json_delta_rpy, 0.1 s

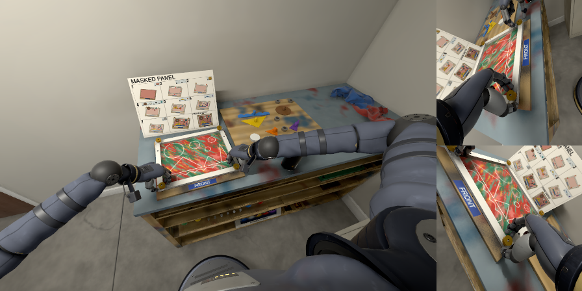R 470 -211 919, -1 -1 -100, 87 50 -1, 34, tips 15 22 124, 24 71 125, 6 71 125, -10 40 66, -21 38 59. L 472 108 919, -1 0 -100, -49 87 1, 34, tips 15 -22 124, 24 -71 126, 6 -71 125, -10 -41 66, -21 -40 59. Base. Head -17 49. Camera 124 -23 1499, 63 -19 -75, -29 -96 0

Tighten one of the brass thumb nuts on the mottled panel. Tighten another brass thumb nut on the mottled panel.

{"right": {"position": {"x": -0.4, "y": -0.3, "z": 0.6}, "rotation": {"roll": 0.1, "pitch": 0.1, "yaw": 5.4}, "grip": 0.20, "thumb": {"thumb_x": 0.0, "thumb_y": 4.0, "thumb_z": 0.0}, "index": {"index_x": 0.0, "index_y": -2.7, "index_z": 0.0}, "middle": {"middle_x": 0.0, "middle_y": -1.5, "middle_z": 0.0}}, "left": {"rotation": {"roll": 0.0, "pitch": 0.1, "yaw": 5.5}, "grip": 0.25, "thumb": {"thumb_x": 0.0, "thumb_y": -1.3, "thumb_z": 0.0}, "index": {"index_x": 0.0, "index_y": 1.1, "index_z": 0.0}, "middle": {"middle_x": 0.0, "middle_y": 1.3, "middle_z": 0.0}}}
